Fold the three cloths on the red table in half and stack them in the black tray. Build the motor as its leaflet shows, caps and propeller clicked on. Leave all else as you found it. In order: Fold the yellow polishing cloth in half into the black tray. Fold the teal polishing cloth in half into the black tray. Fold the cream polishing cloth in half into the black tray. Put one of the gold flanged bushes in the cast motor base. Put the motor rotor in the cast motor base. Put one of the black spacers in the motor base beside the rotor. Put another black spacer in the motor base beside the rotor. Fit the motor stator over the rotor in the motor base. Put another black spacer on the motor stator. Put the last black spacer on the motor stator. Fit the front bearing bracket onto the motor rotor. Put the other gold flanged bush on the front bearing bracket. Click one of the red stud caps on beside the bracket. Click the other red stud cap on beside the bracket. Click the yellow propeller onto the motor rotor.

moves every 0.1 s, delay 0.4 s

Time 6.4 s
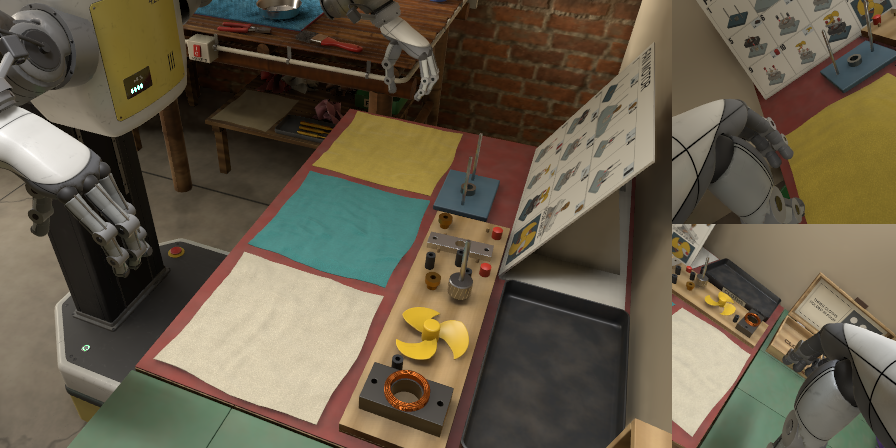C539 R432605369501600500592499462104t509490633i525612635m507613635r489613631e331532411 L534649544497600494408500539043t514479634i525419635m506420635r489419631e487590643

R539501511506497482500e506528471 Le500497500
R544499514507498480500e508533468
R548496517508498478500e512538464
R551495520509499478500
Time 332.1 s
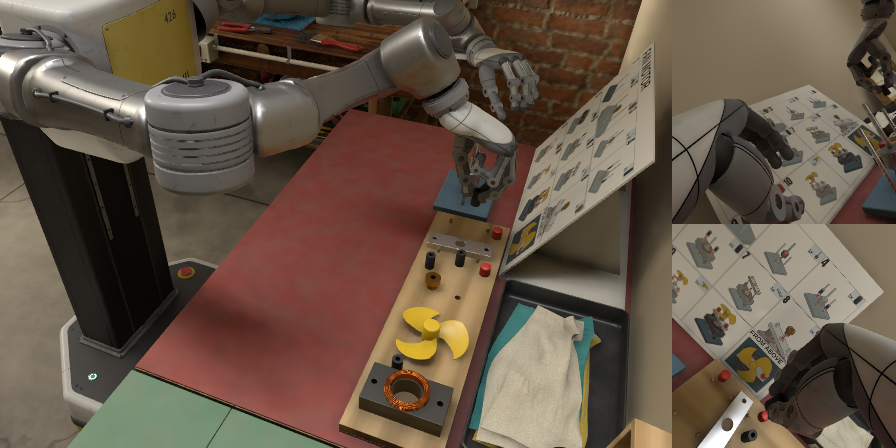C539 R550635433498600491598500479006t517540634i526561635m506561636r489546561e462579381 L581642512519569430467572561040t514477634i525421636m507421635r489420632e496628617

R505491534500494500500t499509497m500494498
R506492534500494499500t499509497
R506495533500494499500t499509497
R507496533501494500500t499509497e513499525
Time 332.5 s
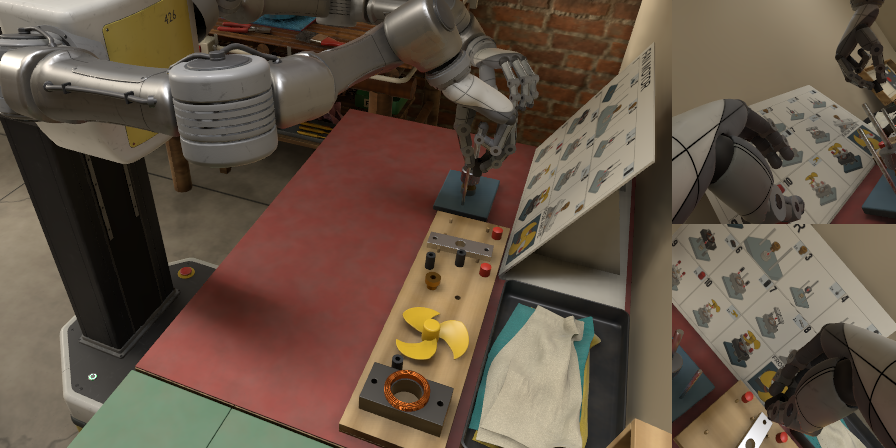C539 R553630449499600492599500488006t517540635i526561635m506561636r489547560e467577388 L581642512519569430467572561040t514477634i525421636m507421635r489420632e496628617

R507497533501493500500t499509497e512499525
R507497534500493499500t499509497i499497499e512499527
R508498533500494499500t499509497
R509499533500495499500t499509497
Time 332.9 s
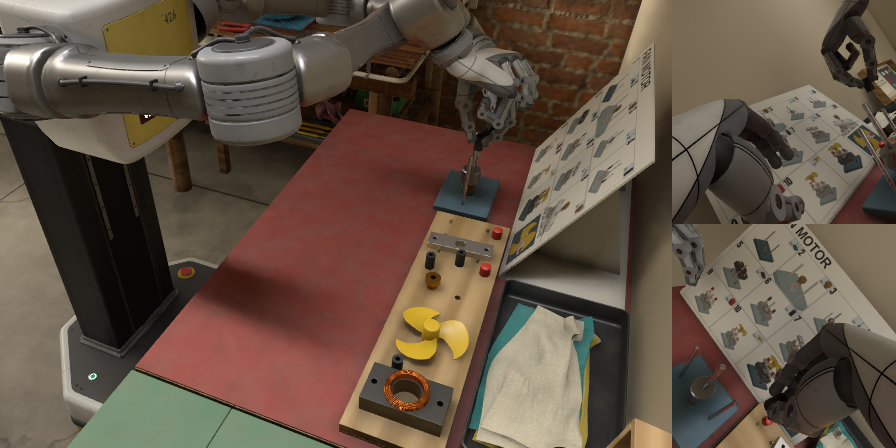C539 R556627463500600491600500497006t517540635i526561635m507561636r489547560e473576398 L581642512519569430467572561040t514477634i525421636m507421635r489420632e496628617

R508504529500496500500t499509497
R507508526t499509497
R505511517501500499500t499509497
R502513509t499509497
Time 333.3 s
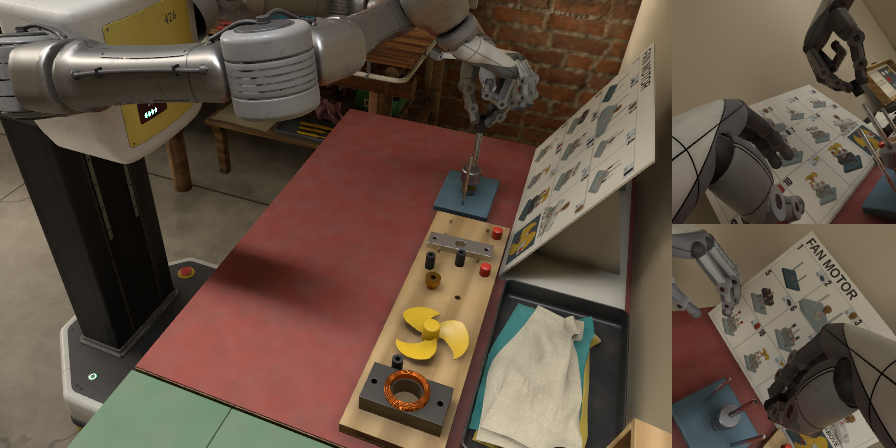C539 R559626477500600491600500506006t517539634i525562635m507561636r489547560e477575409 L581642512519569430467572561040t514477634i525421636m507421635r489420632e496628617

R500513502t499509498m500494497
R499510500t499508498
R498505499t499509497
Rt499509497
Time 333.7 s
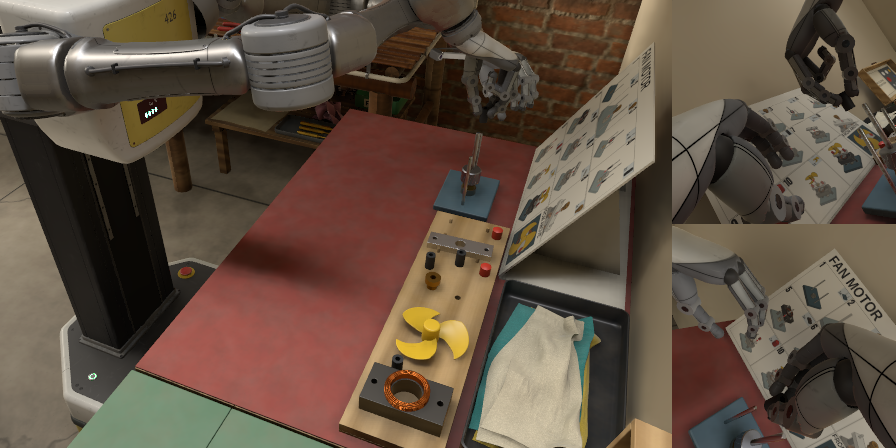C539 R563629488500600491600500509006t517540634i525562635m507561636r489547560e481578419 L581642512519569430467572561040t514477634i525421636m507421635r489420632e496628617

Rt498509497
R499499500t498509497
Rt498509497
R499500499t498509497
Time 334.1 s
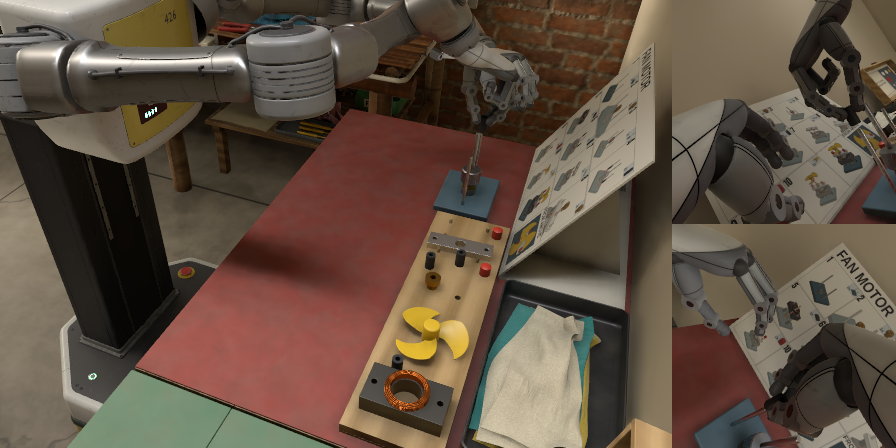C539 R563634489501600492600500509006t517539635i525562635m507561636r489547560e482581419 L581642512519569430467572561040t514477634i525421636m507421635r489420632e496628617

R498501498t498509497i500497499
R498501499t498509497
R499501499t498509497
R499501500t498509497
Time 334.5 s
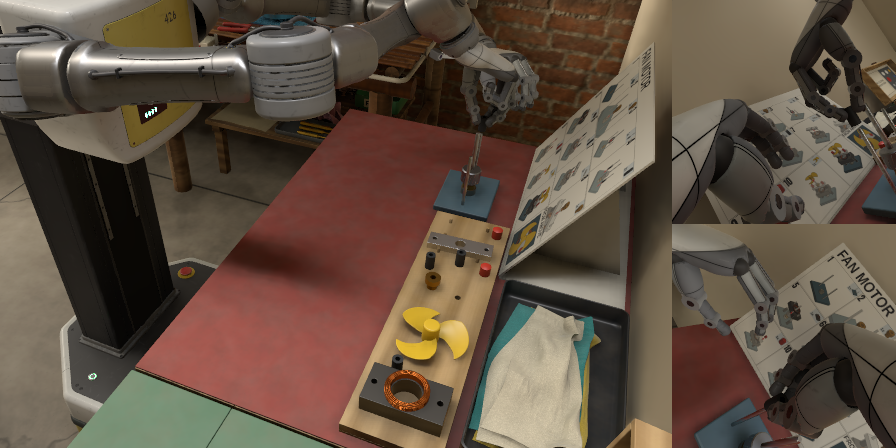C539 R563634489501600492600500509006t517539634i525562635m507561636r489547560e482581419 L581642512519569430467572561040t514477634i525421636m507421635r489420632e496628617

R499501500t498509497
R498501500t498509498
R498501499t498508498
R498502499t498509497
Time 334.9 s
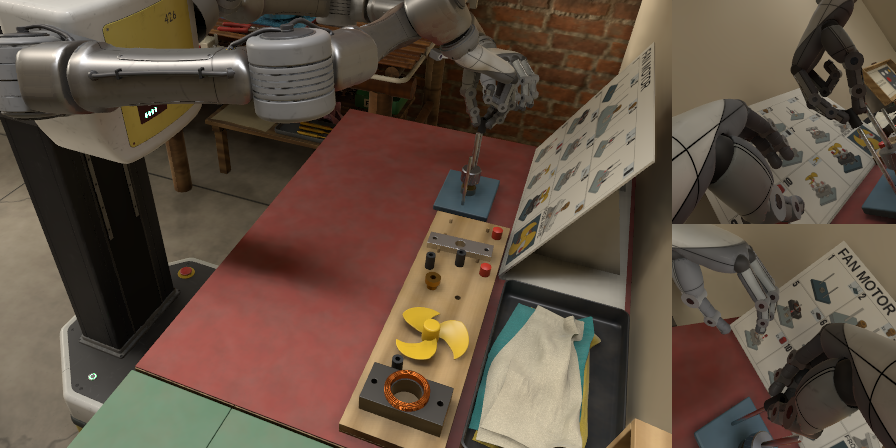C539 R563635488501600492600500509006t517539634i526561635m507561636r489547560e482581419 L581642512519569430467572561040t514477634i525421636m507421635r489420632e496628617

R499502499t498509497
R499502500t498509497
R499502500t498509497
R498502500t498509497
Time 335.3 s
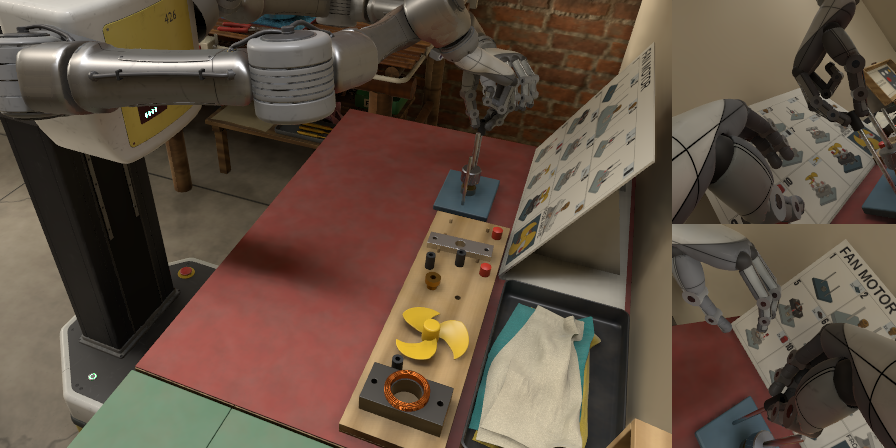C539 R563636488501600492600500509006t517539635i526561635m507561636r489547560e482582419 L581642512519569430467572561040t514477634i525421636m507421635r489420632e496628617

R498502499t498508497
R499501499t498508498
Rt498509498
Rt498509498
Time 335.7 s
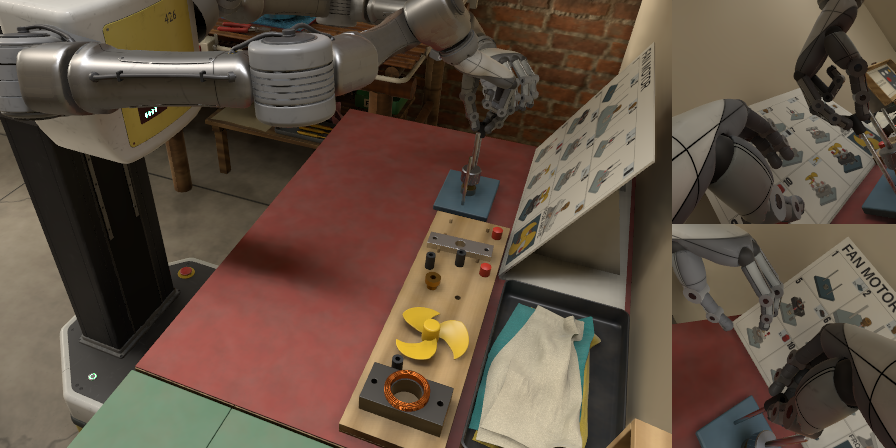C539 R563637489501600492600500509006t517539634i526561635m507561636r489547560e482583419 L581642512519569430467572561040t514477634i525421636m507421635r489420632e496628617

R498499500t498509497
Rt498509497
R499501499t498507498i499499500m499495498
R499503499t499506498r500499501e501500503
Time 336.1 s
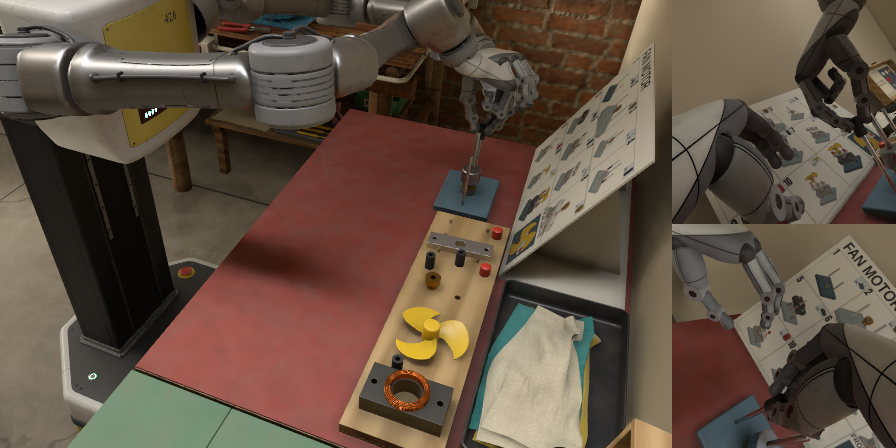C539 R563638488501600492600500509006t517539635i526561635m507561636r489547560e482583419 L581642512519569430467572561040t514477634i525421636m507421635r489420632e496628617

R498507499t499506498r500499502
R498509499t499507498
R498513500t499507498i500498499
R499514500t499506498
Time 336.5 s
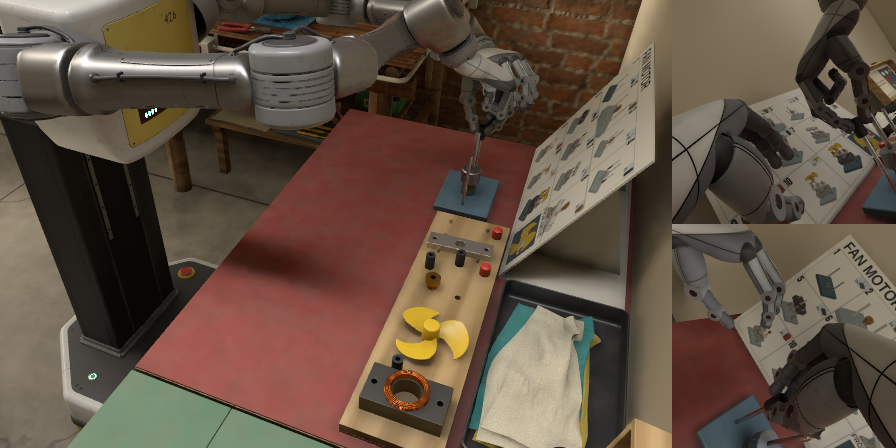C539 R563639488501600492600500509006t517539635i526562635m507561636r489547560e482584419 L581642512519569430467572561040t514477634i525421636m507421635r489420632e496628617

R499515499t499506498r500500501
R499514499t499506498
R498514500t499507499
R498515500t499507499m500496498
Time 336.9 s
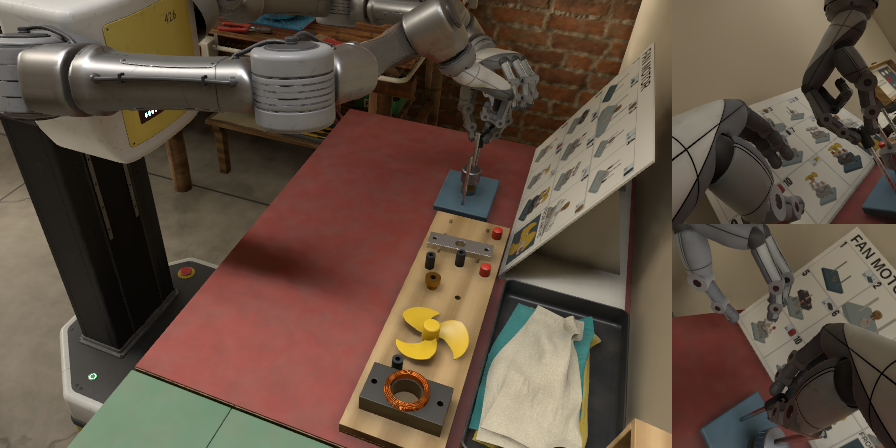C539 R563643489501600492600500509006t517539634i525562635m506561636r489546562e482585419 L581642512519569430467572561040t514477634i525421636m507421635r489420632e496628617

R499514500t499507498
R499513499t499507498
R498511499t498507498
R498508499t498507498
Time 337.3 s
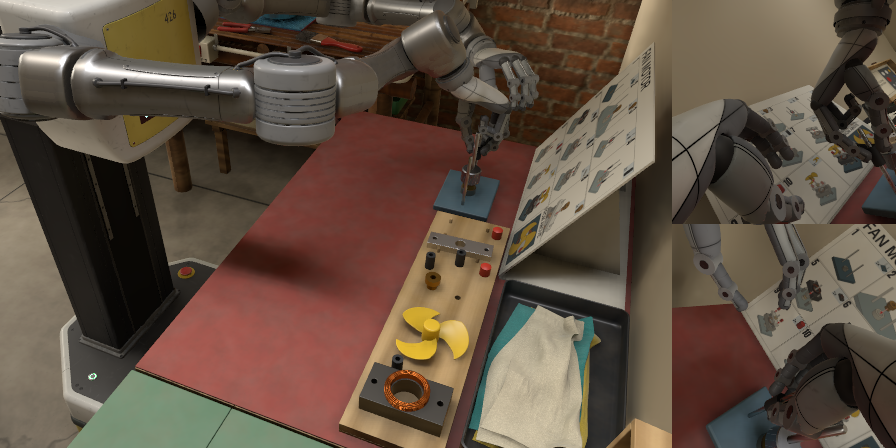C539 R563650488501600492600500509006t517539635i526562635m506560636r489546563e482590419 L581642512519569430467572561040t514477634i525421636m507421635r489420632e496628617

Rt498507498
Rt498507498
R499499500t498507498
Rt498507498
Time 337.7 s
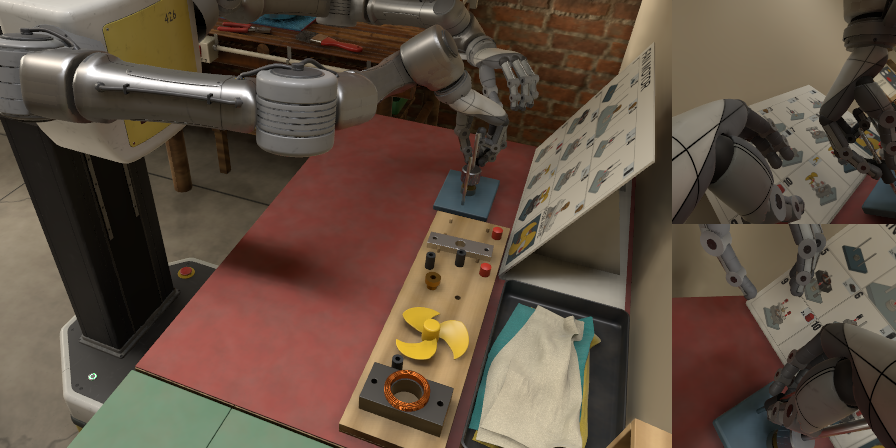C539 R563655488501600492600500509006t517539635i526562635m506561636r489546563e483594419 L581642512519569430467572561040t514477634i525421636m507421635r489420632e496628617

Rt498506498
Rt499503499i500499500m500498499
Rt500499500i500501500m500501500
hold
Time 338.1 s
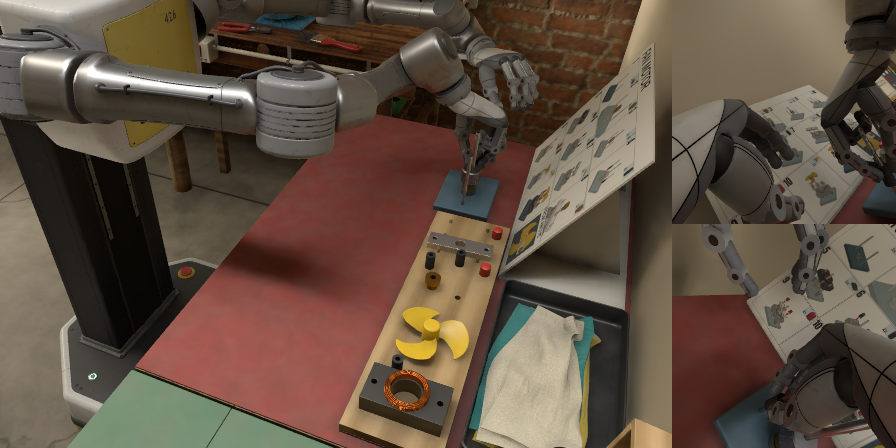C539 R563656488501600492600500509006t517539635i526562635m506561636r489546563e483594419 L581642512519569430467572561040t514477634i525421636m507421635r489420632e496628617

Rt500499500i500501500m500501500
Rt500499500i500501500m500501500
Rt500498500i500502500m500502500
Rt499495500i500506500m500506500r500499501
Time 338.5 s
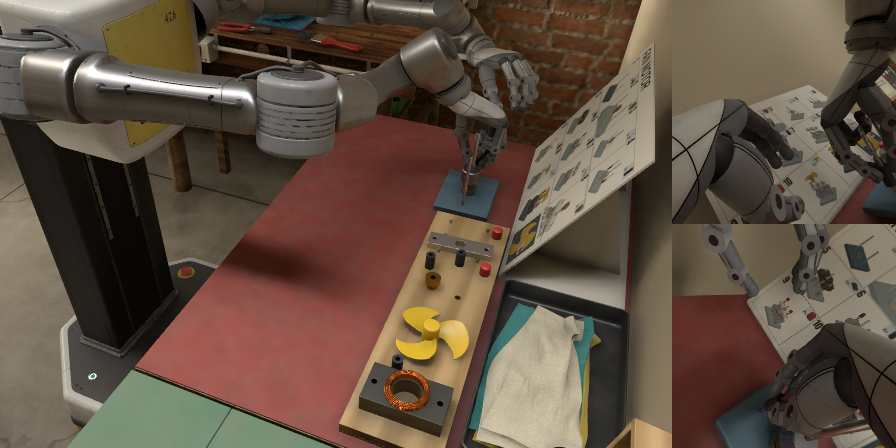C539 R563656489501600492600500509007t516538635i526562635m506561636r489546563e483594419 L581642512519569430467572561040t514477634i525421636m507421635r489420632e496628617

Rt499494499i500507500m500507499r500498504
Ri500505500r500499505
Rm500502500r500499506
hold
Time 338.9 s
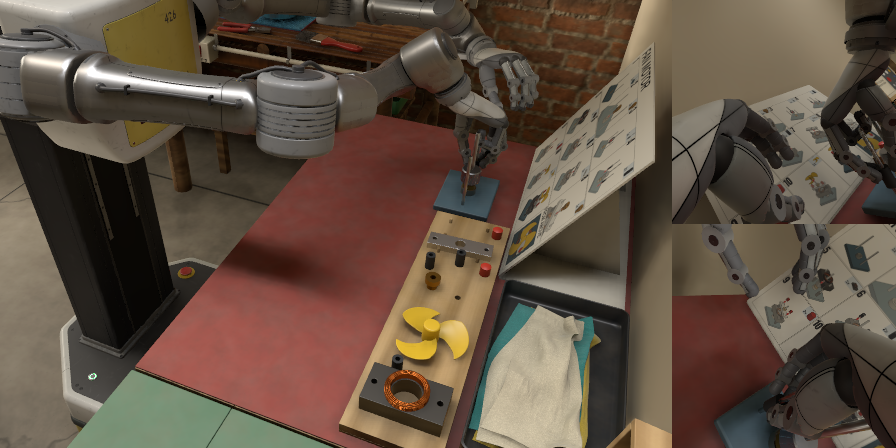C539 R563656489501600492600500509011t516537635i526564635m506563636r489546563e483594419 L581642512519569430467572561040t514477634i525421636m507421635r489420632e496628617

Rt500501500r500499503
hold
hold
R498495499
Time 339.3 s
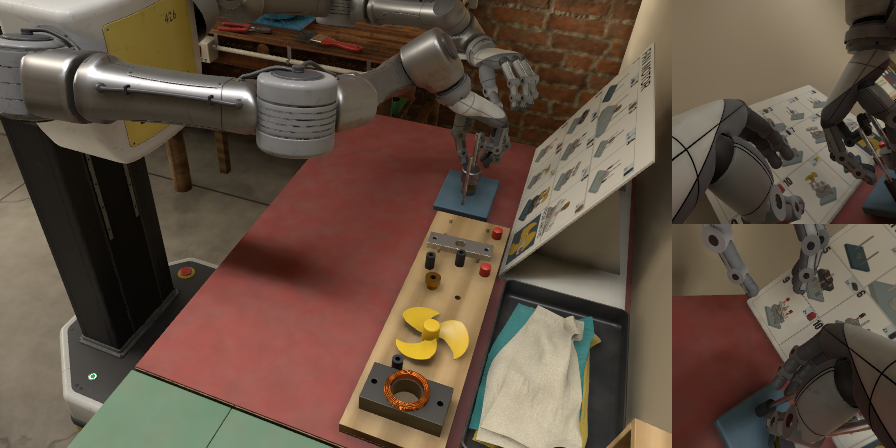C539 R563656489501600492600500509023t515531634i526570635m507570635r489544569e483594419 L581642512519569430467572561040t514477634i525421636m507421635r489420632e496628617

R498491499t500499500m500501500e500492501
R499485499
R499480500
R499474500
R499470500
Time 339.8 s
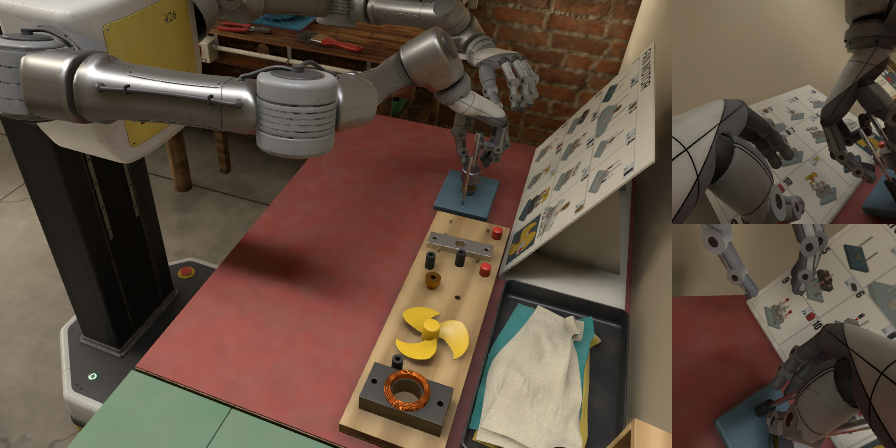C539 R563656488501600492600500509022t515532634i526570635m506570636r489543571e483594419 L581642512519569430467572561040t514477634i525421636m507421635r489420632e496628617

R499464499
R498460498
R494462490501503500500e497477496
R490470481501507500500
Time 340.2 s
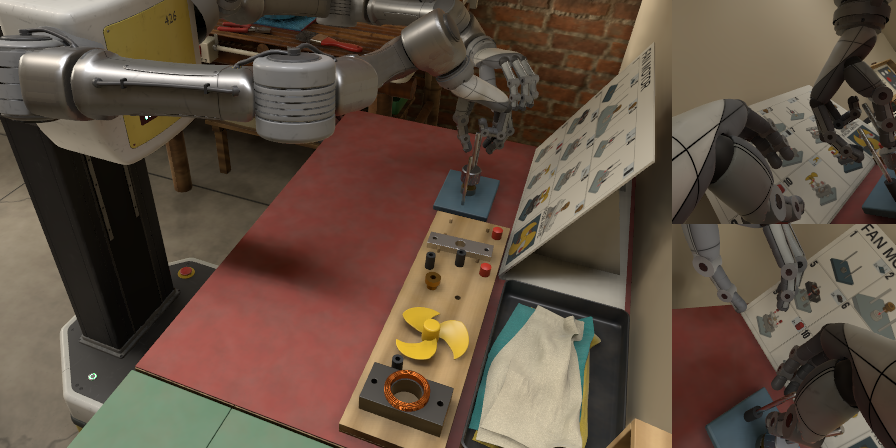C539 R563647488501600492600500509023t515531634i526570635m507571636r489543571e482589418 L581642512519569430467572561040t514477634i525421636m507421635r489420632e497628617

R487482470502510500500
R484494465502511501500
R482501461502512501500
R480504461502513500500e488501471
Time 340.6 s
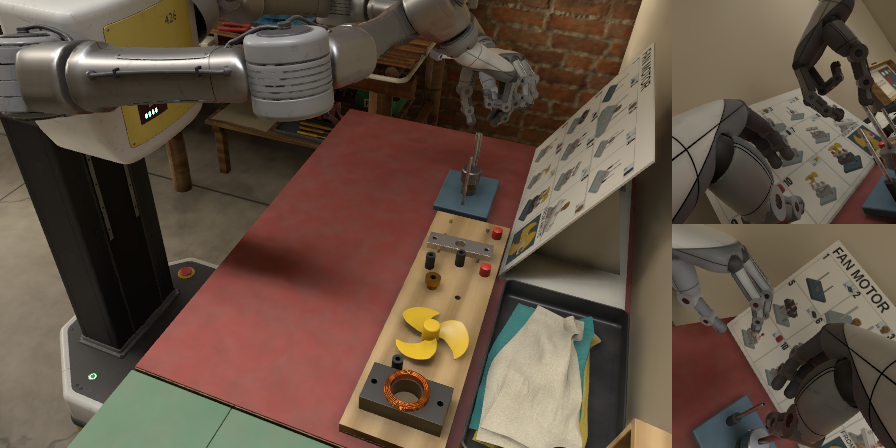C539 R562632486501600492600499506023t515531634i526570635m507571636r489543571e481580417 L581642512519569430467572561040t514477634i525421636m507421635r489420632e496628617

R480505461502513500500e486502470
R481506461502512500500e486503472
R482510462501512500500e485506472
R482513463501511500500e486508475
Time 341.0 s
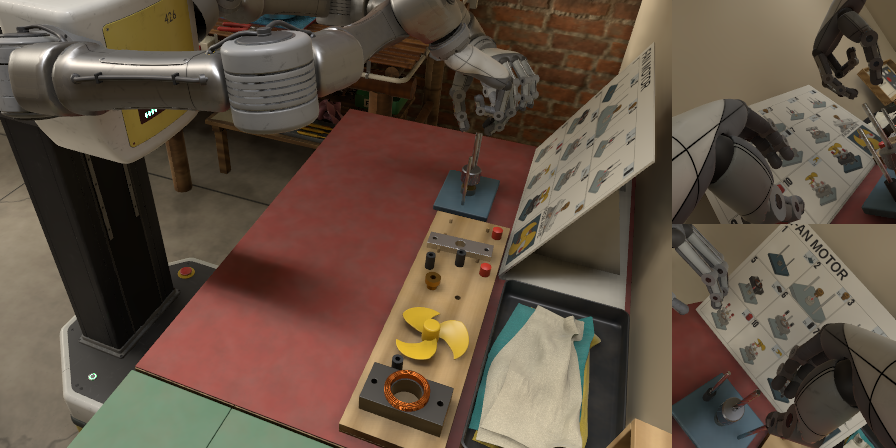C539 R556630472500600495600500490023t515531634i526570635m507571636r489543571e477577406 L581642512519569430467572561040t514477634i525421636m507421635r489420632e496628617

R482515464501511501500e486511476
R482517464501511501500e485512476
R482517463501511500500e484510477
R482517463501510500500e482510476
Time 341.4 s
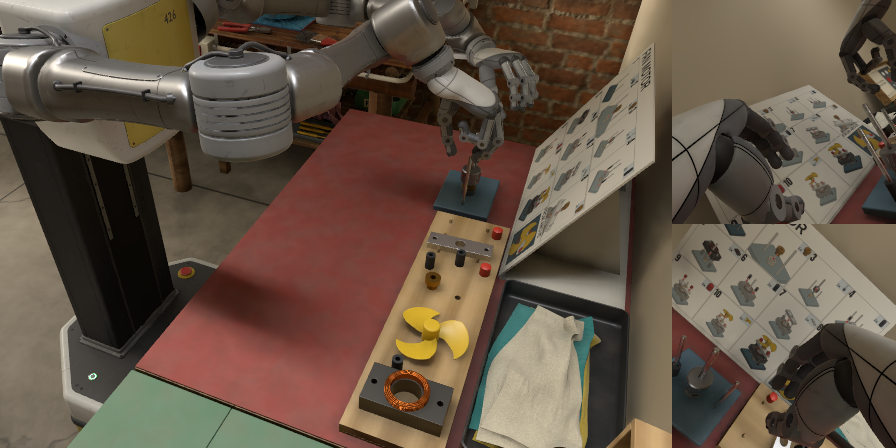C539 R549632458500600498597499475023t515531634i526570635m507571636r489543571e470578393 L581642512519569430467572561040t514477634i525421636m507421635r489420632e496628617

R482517464500508500500e482509478
R483517466500507500500
R486518473500506500500
R490518480500504501500
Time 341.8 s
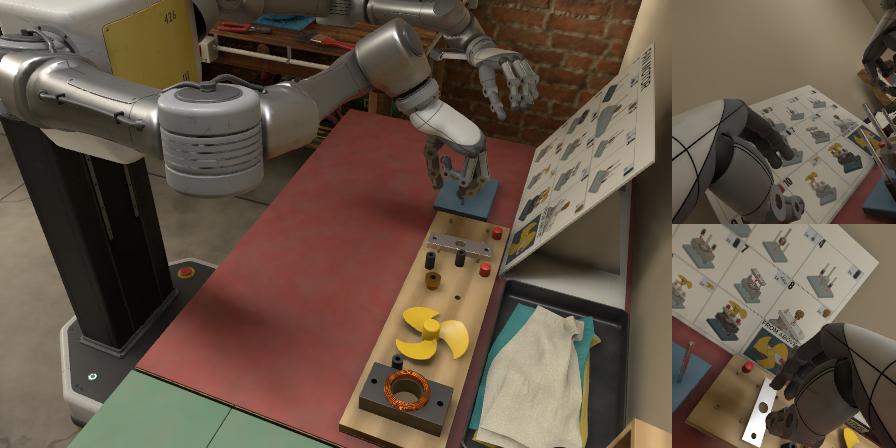C539 R542639443500600500592500460023t515531634i526570635m507571636r489543571e463582382 L581642512519569430467572561040t514477634i525421636m507421635r489420632e496628617

R494519487
R496518492
R497515496
R497510498
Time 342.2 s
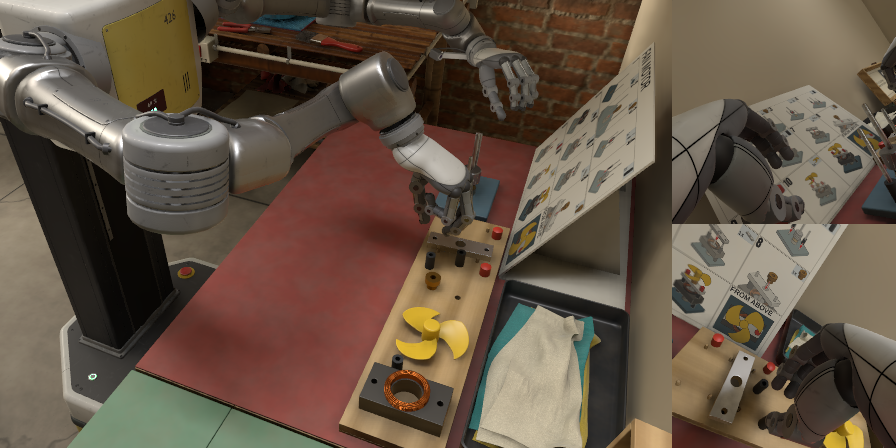C539 R536647430500600501587500451023t515531634i526570635m507571636r489543571e456586373 L581642512519569430467572561040t514477634i525421636m507421635r489420632e496628617

R498505499
hold
hold
hold
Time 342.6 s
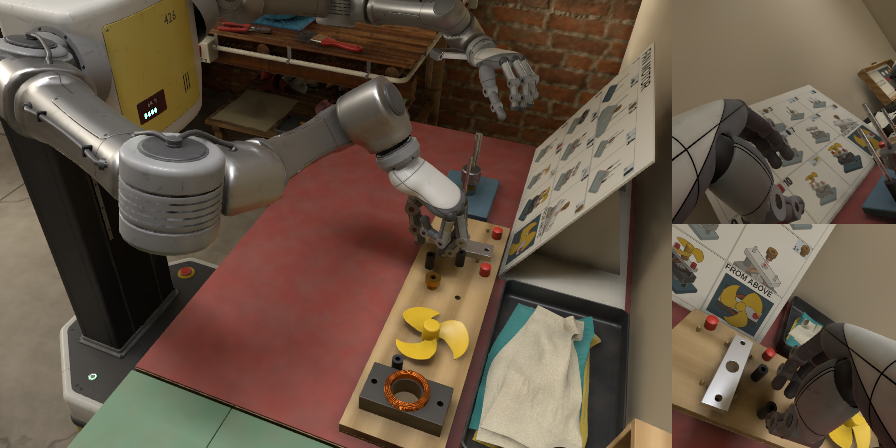C539 R535655426499600500586501449023t515531634i526570635m507571636r489543571e454591371 L581642512519569430467572561040t514477634i525421636m507421635r489420632e496628617

R499501499
R499503499
R499505499
R499506500
R499507500
R499507500
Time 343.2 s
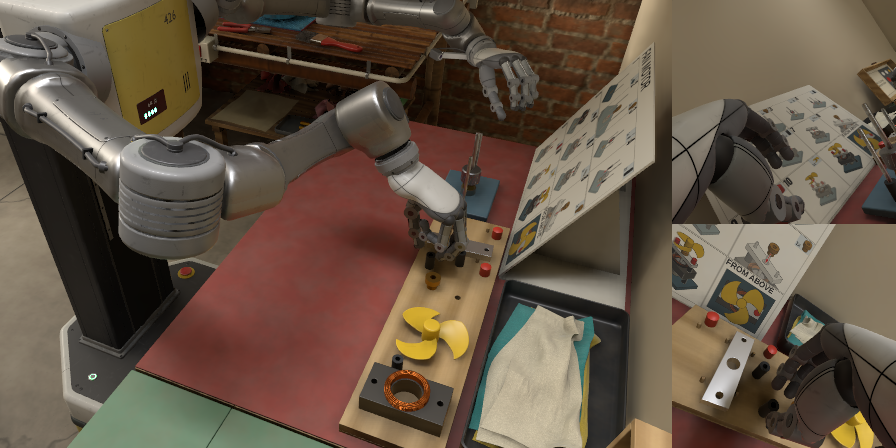C539 R534656425499600500586501449023t515531634i526570635m507571636r489543571e454592371 L581642512519569430467572561040t514477634i525421636m507421635r489420632e496628617

R499505499e502503501
R499504499e502500501
hold
R498501500
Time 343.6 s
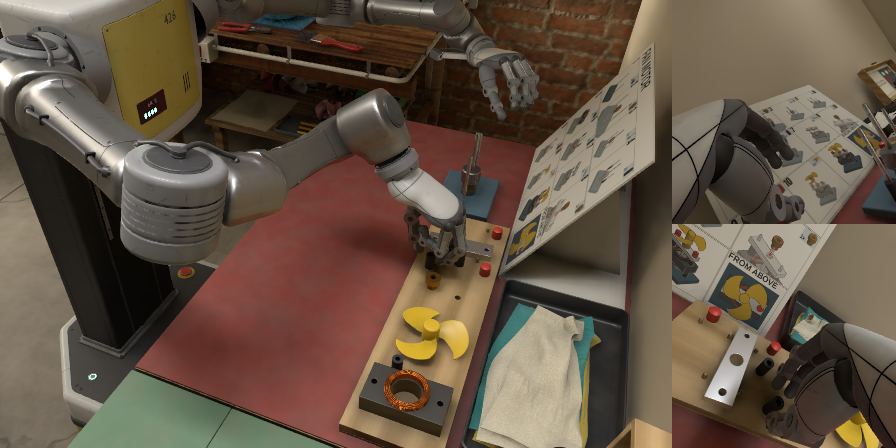C539 R535659426499600500586501449023t515531634i526570635m507571636r489543571e454594371 L581642512519569430467572561040t514477634i525421636m507421635r489420632e496628617

hold
hold
Rt500501500i500499500m500498499
R499499500t501505500i500496500m500494499
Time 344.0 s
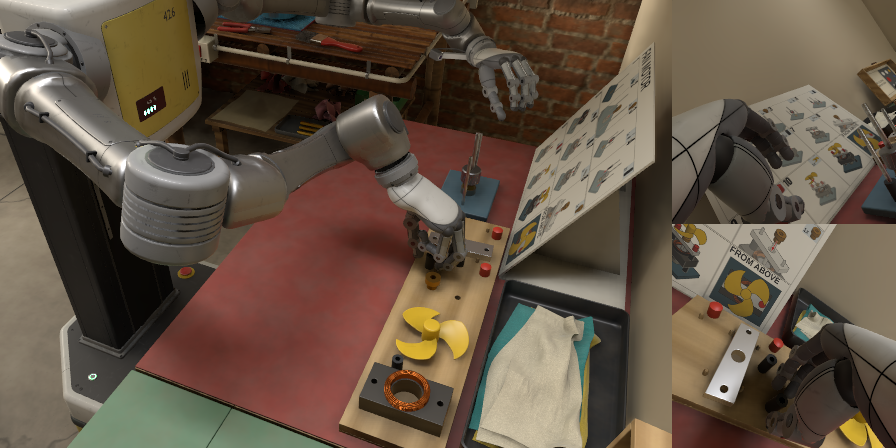C539 R535661425499600500586501449023t515531634i526570635m507571636r489543571e454595371 L581642512519569430467572561040t514477634i525421636m507421635r489420632e496628617

Rm500495500
Ri500496500m500496500
Rt501504500i500496500m500496500
Ri500496500m500495500
Rt501503500i500496500
Rt501504500i500495500m500495500
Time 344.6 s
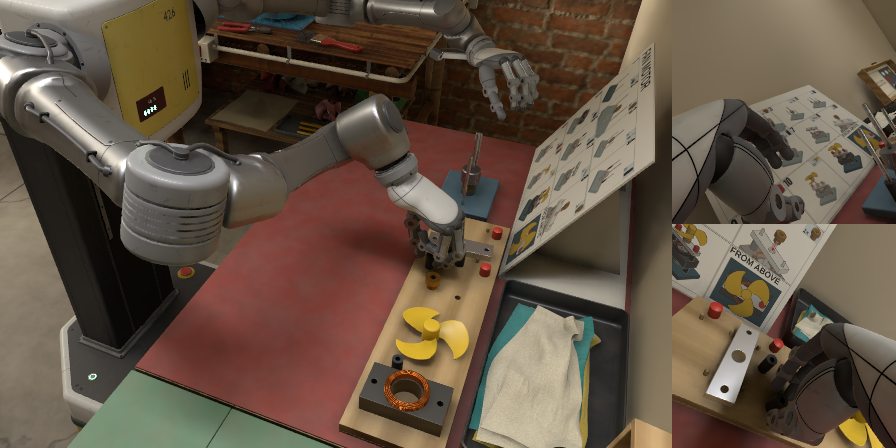C539 R535661426499600500586501449018t516533634i526568635m507567635r489543571e454594371 L581642512519569430467572561040t514477634i525421636m507421635r489420632e496628617

Rt500499500i500495500m500501500
Ri500497500
Rt501505498i499499499m500497498
Rt501509498r500500497
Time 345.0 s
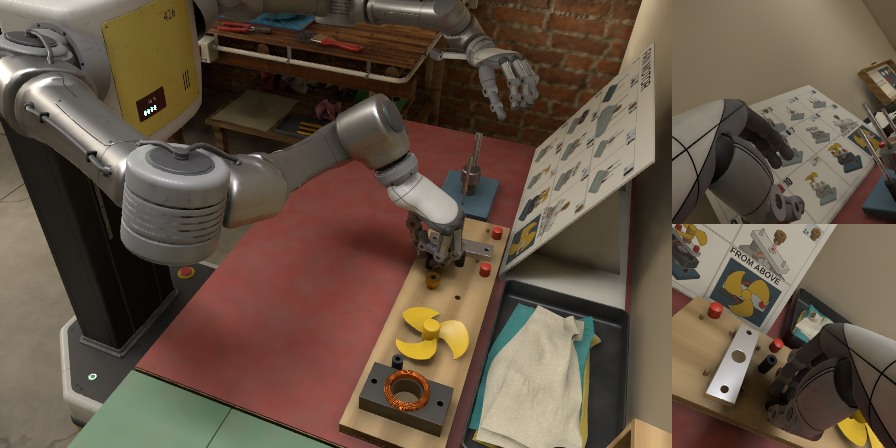C539 R535661426499600500586501449009t516537634i526563635m507562635r489543571e454594371 L581642512519569430467572561040t514477634i525421636m507421635r489420632e496628617

Rt501506498m500497499
Rt500505499r500500497
Rt500505499i499497499m500497499r500500497
Rt500506499
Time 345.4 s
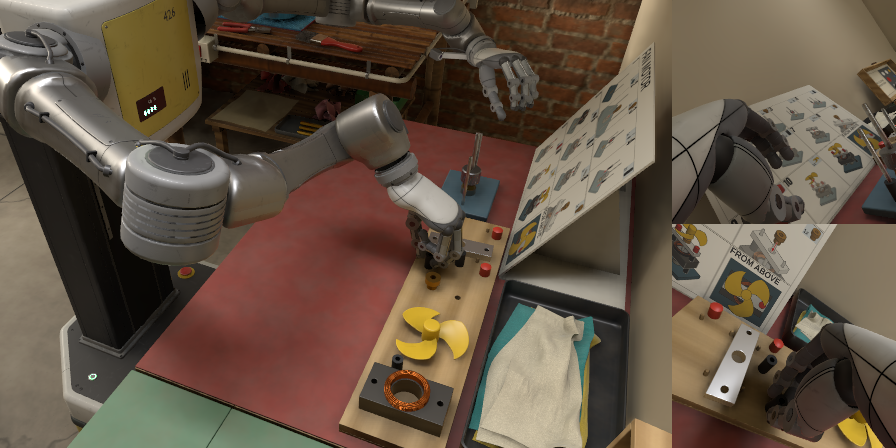C539 R535661426499600500586501449008t516537634i526560636m507562635r489543571e454594371 L581642512519569430467572561040t514477634i525421636m507421635r489420632e496628617

Rt500506499r500501497
Rt500506498
R499497500
R499495500t500506498r500501498
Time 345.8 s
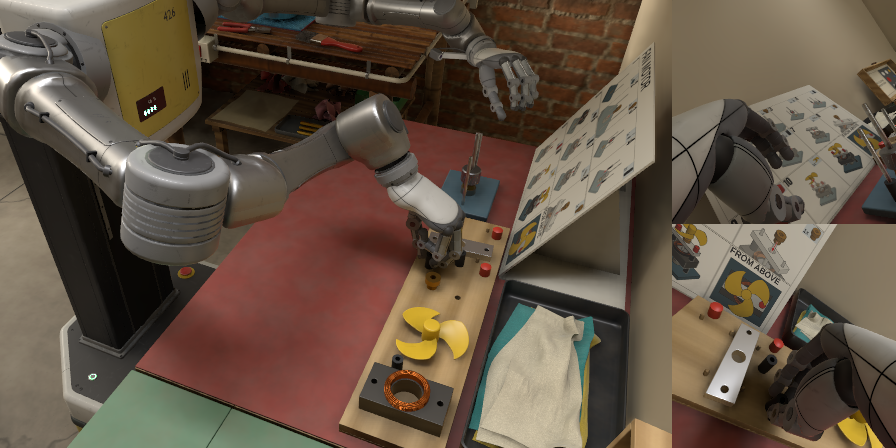C539 R535661426499600500586501449007t517538634i526561635m507561635r489543567e454594371 L581642512519569430467572561040t514477634i525421636m507421635r489420632e496628617

R499492499
R498490499
R498488499
R499484500
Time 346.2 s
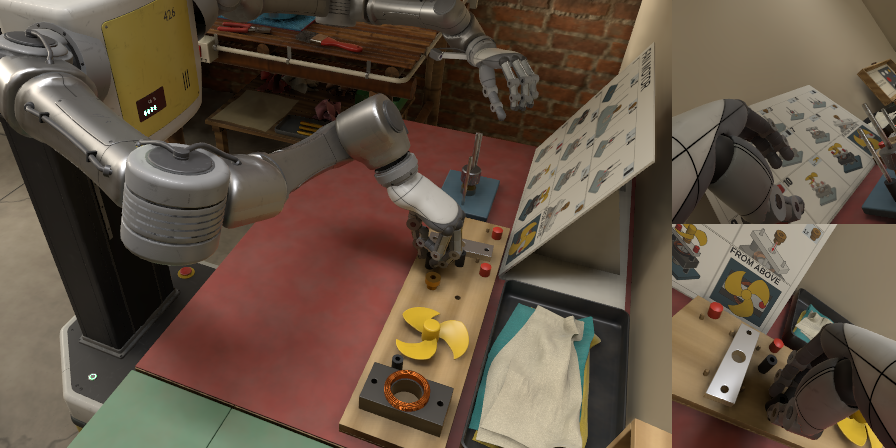C539 R535660426499600500586501449006t517539634i525561635m507561635r489544565e454594371 L581642512519569430467572561040t514477634i525421636m507421635r489420632e496628617

R501476502
R502468506t500505498m500496498
R504468511500498500500t500505498e506481507
R506472516500495500500t500505498e509481511
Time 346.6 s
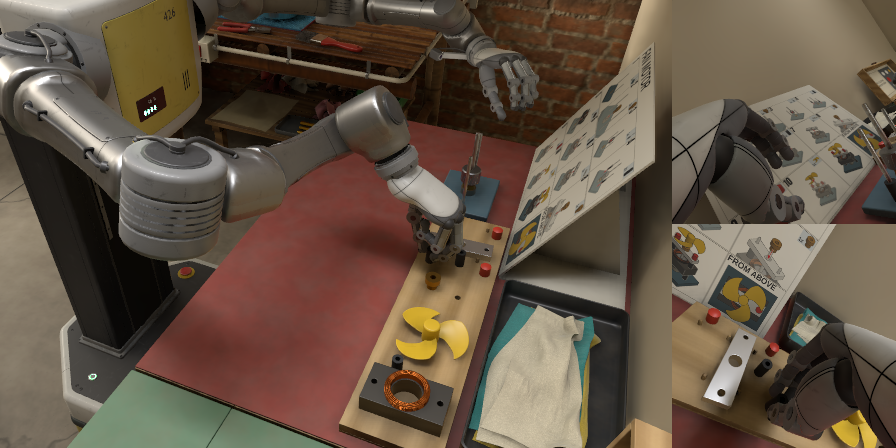C539 R534657426499600500586501449006t517539634i525561635m507561635r489545563e454592371 L581642512519569430467572561040t514477634i525421636m507421635r489420632e496628617

R510477523500493500500t500506499
R512480527500493500500t500506499
R514482531500492499500
R514484530500492499500t500506498
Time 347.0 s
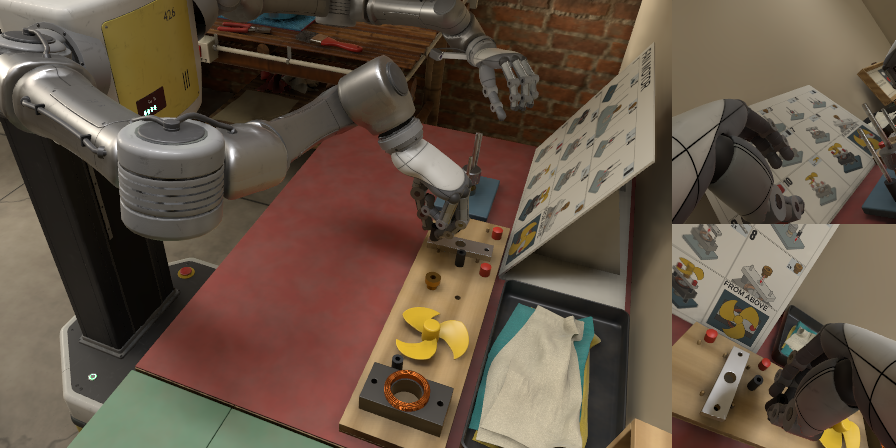C539 R536646428500600500587501450007t517538634i525561635m507561635r489545563e455586372 L581642512519569430467572561040t514477634i525421636m507421635r489420632e496628617

R514486530500492499500t500506498
R514487530500492500500t500506498
R514488531500492500500t500506499e516494523
R514490531500492499500t500506499e515495523
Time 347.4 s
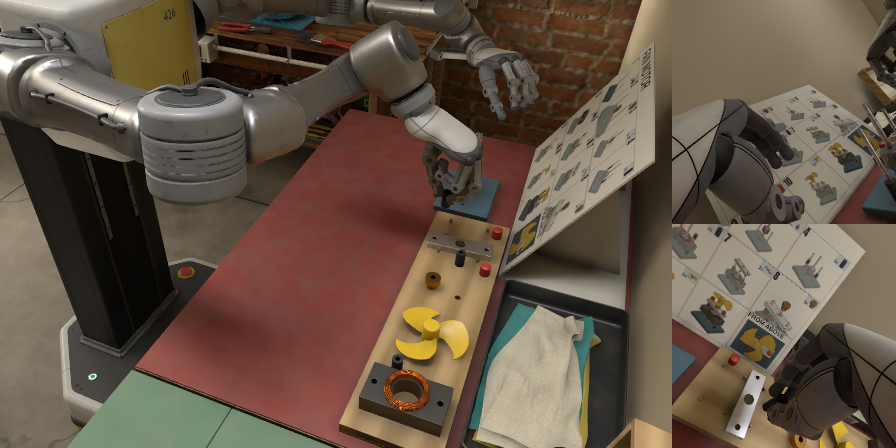C539 R541638439499600500591500459007t517538634i525561635m507561635r489545563e461581379 L581642512519569430467572561040t514477634i525421636m507421635r489420632e496627617

R514493531500493499500t500506499e516499525
R514496531501494499500t500506498e516501526
R512500527t500506498
R509503522t500507498
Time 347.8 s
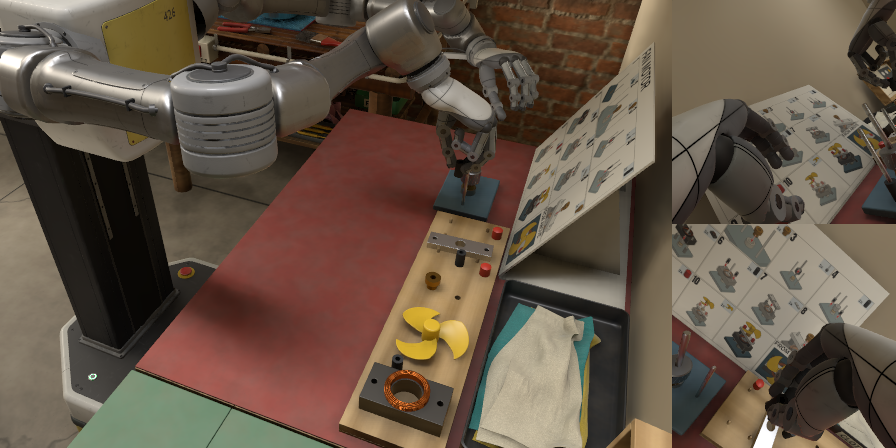C539 R547632452499600500595501470006t517538634i525561635m507561635r489545563e467578388 L581642512519569430467572561040t514477634i525421636m507421635r489420632e496627617

R505506513500500500500t500507498r500501499
R502508507t500507498
R499506502t499507498
Rt499507498
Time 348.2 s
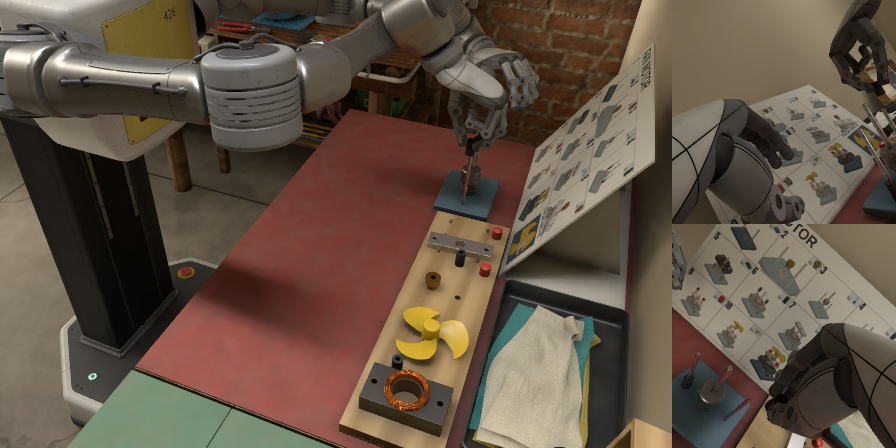C539 R553631464500600500598500478006t517538634i525561635m507561635r489545563e473578398 L581642512519569430467572561040t514477634i525421636m507421635r489420632e496627617

Rt499507498
Rt499507498i500498499
Rt499507498
R499500499t499507498
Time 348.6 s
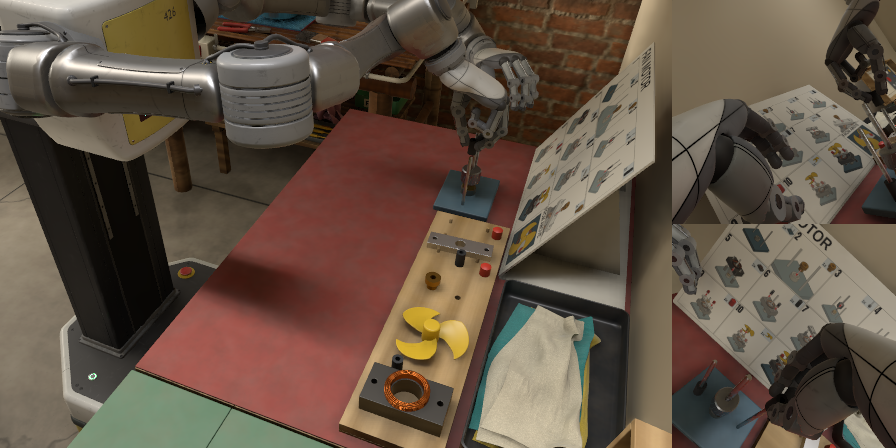C539 R555634469499600500598501478006t517538634i525561635m507561635r489546562e476580402 L581642512519569430467572561040t514477634i525421636m507421635r489420632e496627617

R499501499t499507498
R499502500t499507498m499496499
R499502500t499507498
R499502500t499507498r500500499
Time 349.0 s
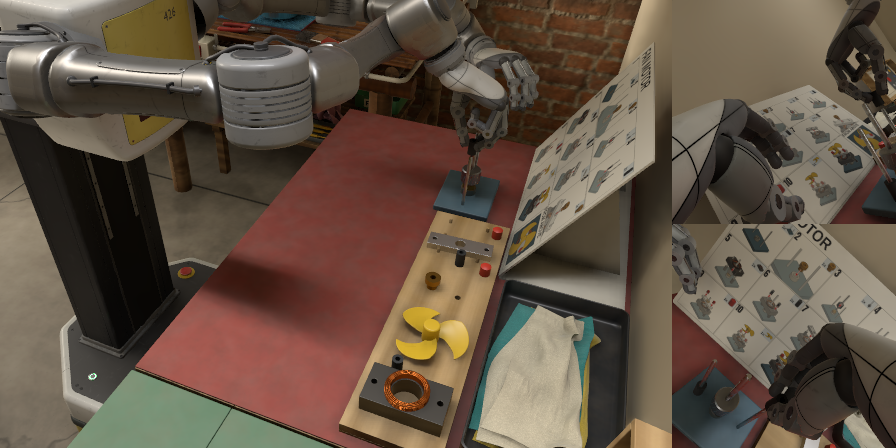C539 R555634469500600500598500478006t517539634i526561635m507561635r489546562e476580402 L581642512519569430467572561040t514477634i525421636m507421635r489420632e496627617

R498502499t499507498
R498502499t499507498
R498503499t499507498
R499504500t499507498
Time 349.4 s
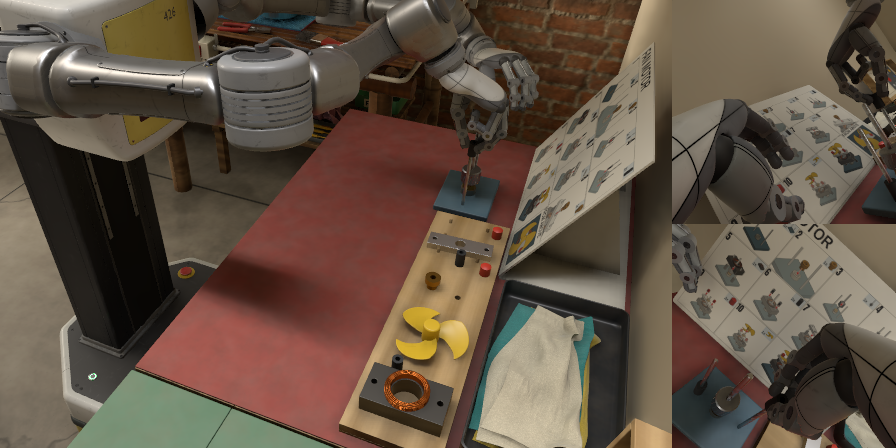C539 R555635469500600500598500478006t517539634i526561635m506561635r489546562e476581402 L581642512519569430467572561040t514477634i525421636m507421635r489420632e496627617

R499504500t499507498
Rt499507498m500495498
Rt499507498
Rt499507498
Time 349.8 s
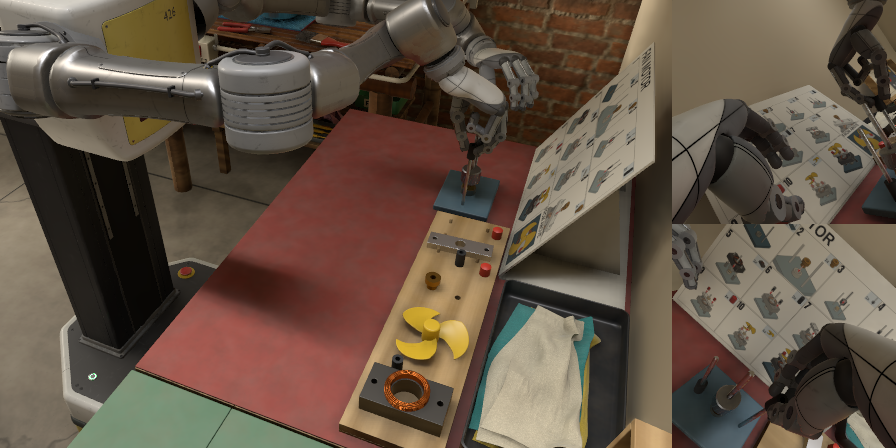C539 R555636468500600500598500478006t517539634i526561635m506561636r489546561e476581401 L581642512519569430467572561040t514477634i525421636m507421635r489420632e496627617

Rt499507498
Rt499507498
R499501499t499507498
R499503499t499508498
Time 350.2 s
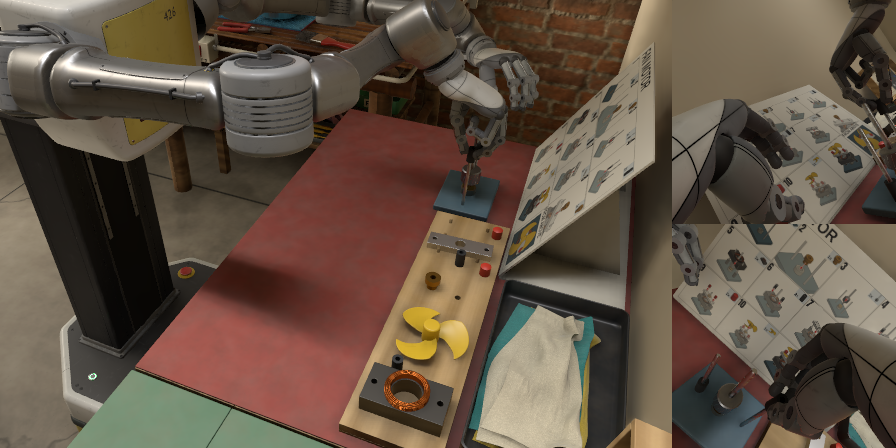C539 R555638468499600500598501478006t517539634i526561635m506561636r489546561e476582401 L581642512519569430467572561040t514477634i525421636m507421635r489420632e496627617

R498505500t499508498r500501499
R498507500t498508498
R499511500t498507497
R499513499t498507497i499497499
R499513499t498507497
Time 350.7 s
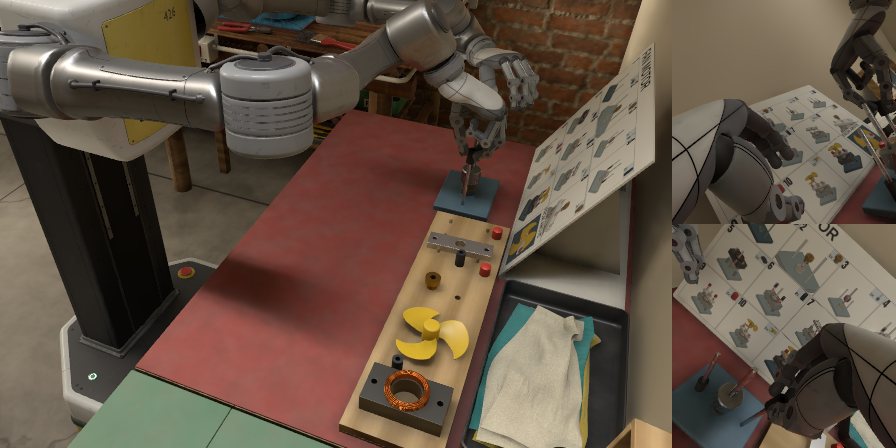C539 R555639468500600500598500478006t517539634i526561635m506561636r489546561e476583401 L581642512519569430467572561040t514477634i525421636m507421635r489420632e496627617

R498512500t498508498
R498512500t498508498e501507501
R499513500t498508498e501505502
R499513499t498508498e501509501
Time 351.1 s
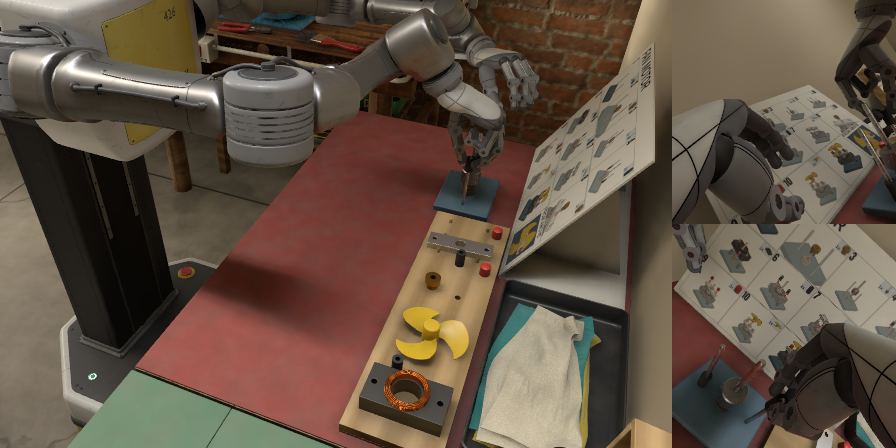C539 R555644468499600500598501478006t517539634i526561635m506560635r489547560e476586401 L581642512519569430467572561040t514477634i525421636m507421635r489420632e496627617

R499512499t498508498e501511501
R499511499t498508498e501510501
R498513500t498508497e501508501
R499511500t498508497e502509502
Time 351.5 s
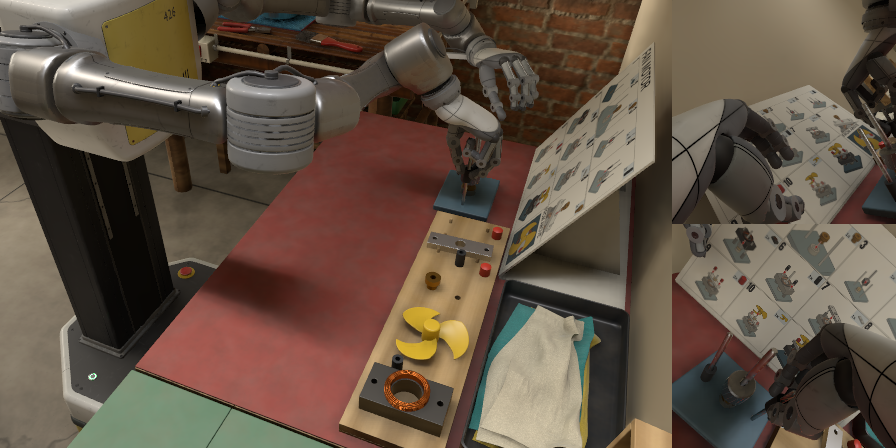C539 R555648469500600500598500478006t517539634i525561635m506560635r489547560e476588402 L581642512519569430467572561040t514477634i525421636m507421635r489420632e496627617

R499509499t498508497e501508502
R499506499t498508498
R498504500t498508498
R499502500t497508498
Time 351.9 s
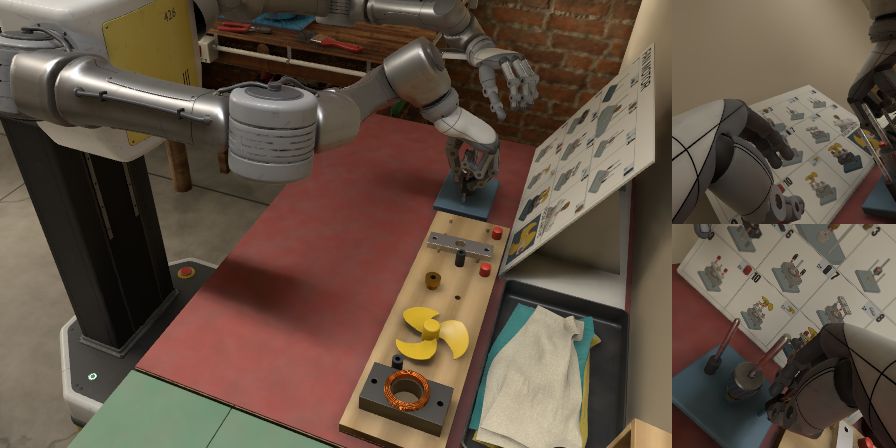C539 R555655469500600500598500478006t517539634i525561635m506560635r489547560e477592402 L581642512519569430467572561040t514477634i525421636m507421635r489420632e496627617

Rt497508497m500495497
Rt497508497
Rt497508498
Rt498506499i500498500m500497499
